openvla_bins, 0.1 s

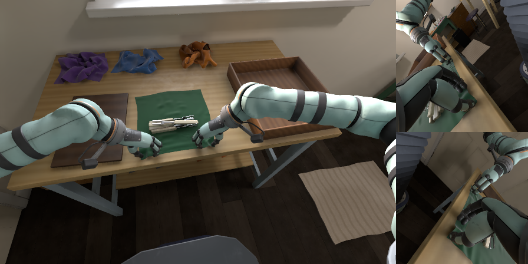R 28 38 544, -8 54 84, -99 8 -14, 26, tips 13 20 104, 17 59 105, 4 59 105. L -147 64 516, -2 54 84, -98 17 -13, 26, tips 13 -20 105, 18 -59 105, 4 -59 105. Base. Camera 488, 5 -54 -84

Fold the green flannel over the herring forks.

128 128 128 128 128 128 42 129 132 128 128 125 128 128 127 128 128 128 128 128 128 128 83 128 128 128 128 128 128 128 128 128 128 128 128
